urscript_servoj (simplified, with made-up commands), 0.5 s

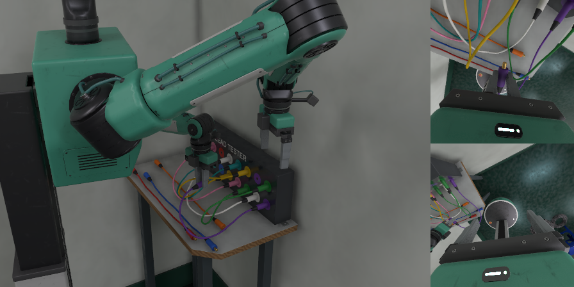R joints 124 26 -128 117 -69 59 -106, 490 -109 1220, 0 0 -100, 0 -100 0, 110. L joints 16 45 -45 124 43 -96 82, 392 230 967, 1 -2 -100, 46 -89 2, 20. Torso joints 859. Base. Camera 21 -1059 1738, 28 86 -42, 95 -31 0
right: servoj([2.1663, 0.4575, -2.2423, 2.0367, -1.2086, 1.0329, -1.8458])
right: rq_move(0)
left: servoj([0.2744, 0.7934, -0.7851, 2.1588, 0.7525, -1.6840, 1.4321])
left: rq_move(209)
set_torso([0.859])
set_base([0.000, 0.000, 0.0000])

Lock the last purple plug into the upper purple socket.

right: servoj([2.1687, 0.4591, -2.2416, 2.0398, -1.2080, 1.0331, -1.8448])
left: servoj([0.5765, 0.6593, -0.8710, 1.7379, 0.8430, -1.6356, 1.0318])
left: rq_move(254)
set_base([0.000, 0.000, 0.0001])
